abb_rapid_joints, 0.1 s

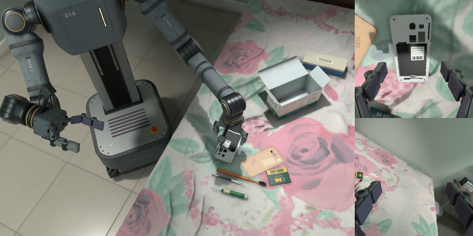R joints 39 4 107 56 -74 -56, 634 -59 502, 63 76 -13, 71 -50 50, 106. L joints 25 22 74 21 -104 129, 519 370 61, -7 -2 -100, -71 -70 6, 92. Torso joints 496. Camera 1153 73 1204, -57 10 -82, 32 94 -11
T_ROB_R: MoveAbsJ [38.5,4.3,106.7,56.0,-74.0,-56.5], vmax, fine, tool0;
T_ROB_R: g_MoveTo 105.9;
T_ROB_L: MoveAbsJ [24.9,22.2,74.3,20.9,-104.1,128.8], vmax, fine, tool0;
T_ROB_L: g_MoveTo 92.0;
Set_torso [496.3];

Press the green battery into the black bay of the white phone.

T_ROB_R: MoveAbsJ [38.4,4.4,106.8,56.1,-73.9,-56.4], vmax, fine, tool0;
T_ROB_L: MoveAbsJ [24.9,22.3,74.3,20.9,-104.0,128.8], vmax, fine, tool0;
Set_torso [494.7];
